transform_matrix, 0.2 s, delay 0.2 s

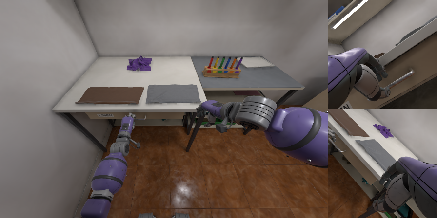R 445 -173 929, 10 4 -99, 93 34 10, 40, tips 15 20 124, 21 74 125, 4 74 125, -12 75 122. L 571 197 745, 72 1 -70, -70 -1 -72, 23, tips 15 -28 124, 24 -65 125, 6 -66 126, -10 -40 66. Base. Head 0 49. Camera 158 0 1327, 66 0 -75, 0 -100 0
right matrix: -0.341 0.935 0.096 0.445 0.940 0.340 0.035 -0.173 0.000 0.103 -0.995 0.929; gripper: 0.040; thumb: 0.015 0.020 0.124; index: 0.021 0.074 0.125; middle: 0.004 0.074 0.125; ring: -0.012 0.075 0.122
left matrix: 0.008 -0.696 0.718 0.571 -1.000 -0.007 0.005 0.197 0.001 -0.718 -0.696 0.745; gripper: 0.023; thumb: 0.015 -0.028 0.124; index: 0.024 -0.065 0.125; middle: 0.006 -0.066 0.126; ring: -0.010 -0.040 0.066
base: 0.000 0.000 0.000
head: 0.001 0.850

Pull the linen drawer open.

right thumb: 0.015 0.019 0.124
left matrix: 0.009 -0.695 0.719 0.576 -1.000 -0.007 0.005 0.197 0.001 -0.719 -0.695 0.741
